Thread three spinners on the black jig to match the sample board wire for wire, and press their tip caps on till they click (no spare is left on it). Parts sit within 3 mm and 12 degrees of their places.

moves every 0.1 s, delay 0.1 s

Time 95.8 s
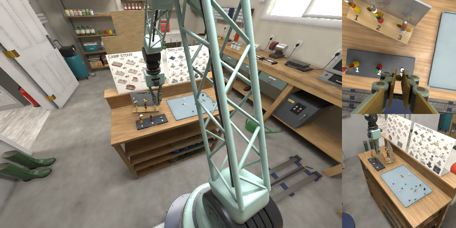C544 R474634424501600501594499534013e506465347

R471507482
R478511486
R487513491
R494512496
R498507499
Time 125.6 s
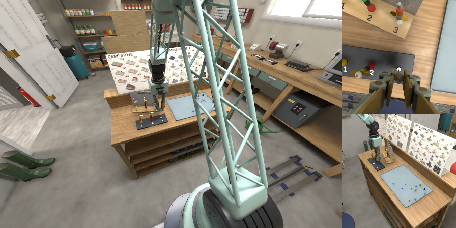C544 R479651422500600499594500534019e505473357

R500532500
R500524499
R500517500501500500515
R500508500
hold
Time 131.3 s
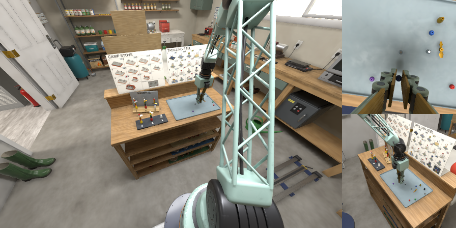C544 R563657458500600501594499533012e555486378

R453484480
R453485479
R453485479
R452485479
R452485478
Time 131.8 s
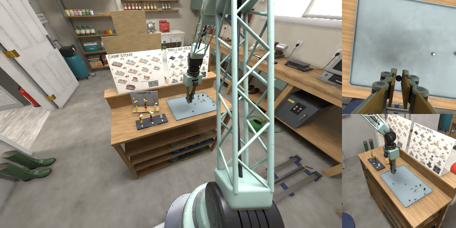C544 R538648448501600502594498534012e540475367

R452485479
R452485479
R452485480
R452485480
R452487479
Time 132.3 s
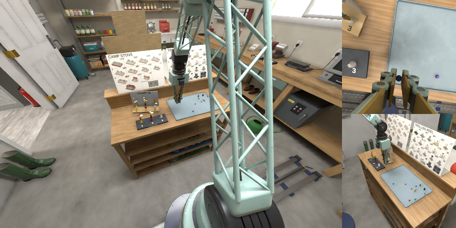C544 R512639436502600501594498534012e525468356

R452489479
R454493480
R458497482
R465503485
R474509489
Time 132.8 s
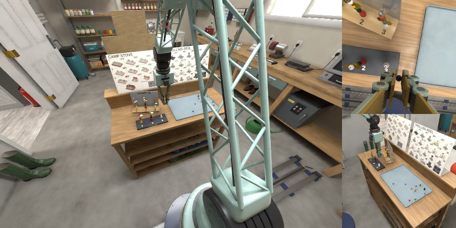C544 R487634426502600501594498534012e513464348

R485513495
R494512498
R499508499
R500503500
hold
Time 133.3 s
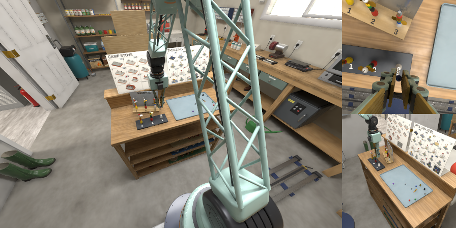C544 R479639422500600500594500534012e508467349

hold
hold
R500502500
R500503500
R500505500
R500505500
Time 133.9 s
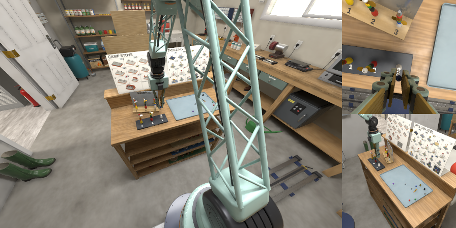C544 R479640422500600500594500534012e508467350

R500504500
hold
hold
R500500500
hold
